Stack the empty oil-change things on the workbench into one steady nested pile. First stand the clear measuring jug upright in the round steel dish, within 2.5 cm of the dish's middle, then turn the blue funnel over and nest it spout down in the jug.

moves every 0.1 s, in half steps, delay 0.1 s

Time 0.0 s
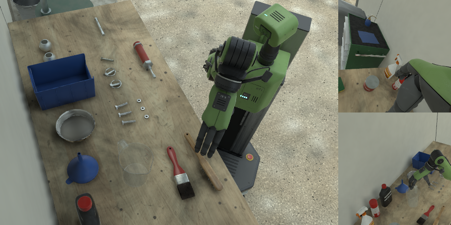C555 R549684362500600500465500406096t515488623i521606624m504606625r487607622e563693429

hold
R500498500
R500490500e500490500
R500480500e499482498
R500470500e499472498
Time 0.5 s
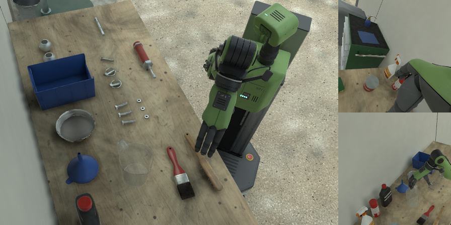C555 R549683362500600500465500406096t515488623i521606624m504606625r487607622e563692429

R500462500e501460502
R500452500e506444512
R500444500e509430523
R502444500e508432520
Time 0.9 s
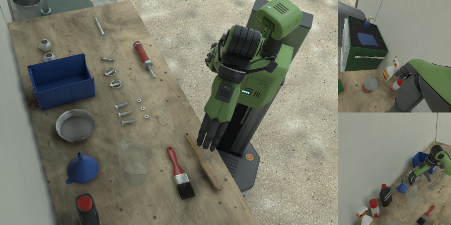C555 R549673362500600500465500406096t515488623i521606624m504606625r487607622e564680431

R502448500e506442512
R500450498e503448505
R499452498e500454502
R500452498e499456498
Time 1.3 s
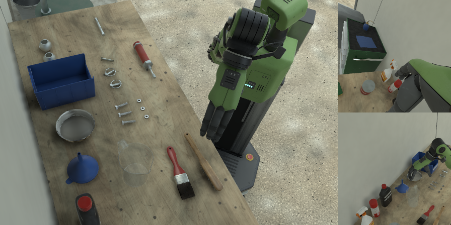C555 R549663362499600500464500407096t515488623i521606624m504606625r487607622e564671433

R500454498e499458498
R500454498e500456498
R500450498e503450505
R500448500e503448507
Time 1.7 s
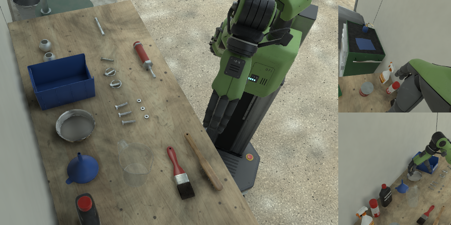C555 R549653362499600500464500407096t515488623i521606624m504606625r487607622e564659433

R500450500e501452502
R500454500e499458498
R500452498e500454500
R500452498e500456500
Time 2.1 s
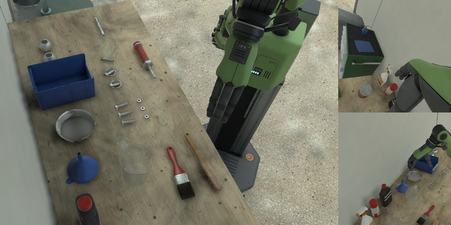C555 R549644362499600500464500407096t515488623i521606624m504606625r487607622e564651433

R500452500e500456498
R500452500e500452502
R500452500e501452502
R500452500e500454500
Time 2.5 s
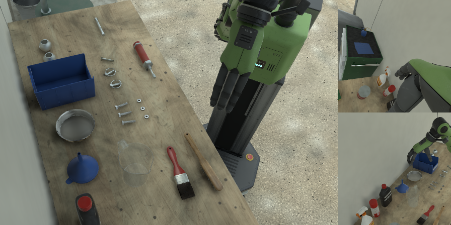C555 R549634362499600500464500407096t515488623i521606624m504606625r487607622e564641433

R500454498e499458496
R500458498e493470486
R500466498e489486475
R500480498e492492482
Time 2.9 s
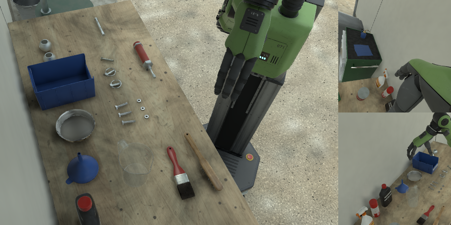C555 R549624362500600500465500406096t515488623i521606624m504606625r487607622e564633431

R498490500e497494495
R500496502
hold
hold
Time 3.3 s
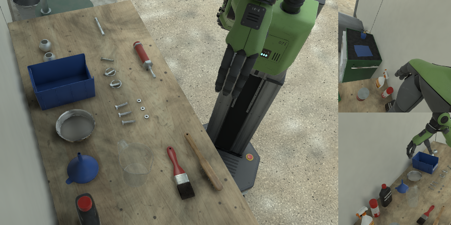C555 R549623362500600500465500406096t515488623i521606624m504606625r487607622e563631429

hold
hold
R485520486500496502500t500508501i500492501m500492500r500492500
R468544472499492504500t500512501i500488501m500488500r500488500
R448570457499490504500t500512501i500487500m500488500r500488500
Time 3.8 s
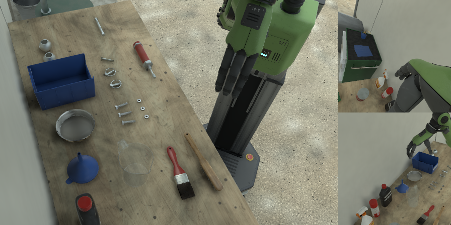C555 R548623361499600500466499406096t515490624i521603625m504604625r488604622e562633428

R439584453499490506500t500512500i500489500m500488500r500488500
R438594459496490509500t500512500i500488500m500488500r500488500
R441596470493492511500t500512500i500488500m500488500r500488500
R445600481491494512500t500506500i500494500r500493500
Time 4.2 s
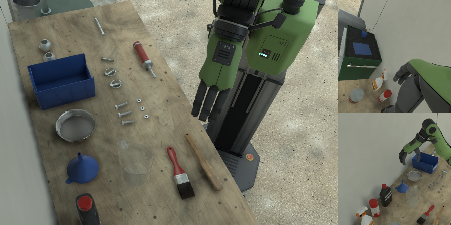C555 R536640352495600498473496404065t515507624i521586625m504587625r488587622e554652417

R447604492491496512500t500511499i500495499m500497499r500494500
R452608503493496513500t500501500i500497500m500497500r500497500
R456610514493498513500t500503500m500496500r500497500
R462608524495500513500t501512498i500492499m500495499
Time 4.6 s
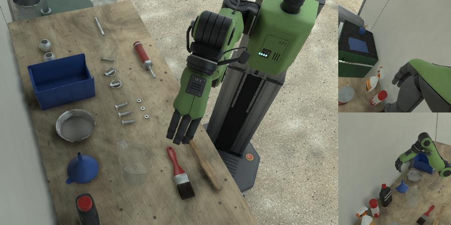C555 R525662350486599491477488403046t515517624i521577625m504579625r488578622e546679412

R464608533497502514500t500501500i500499500m500498500
R468608540499502512500
R471608545504504511500m500501501
R475606547506504508500
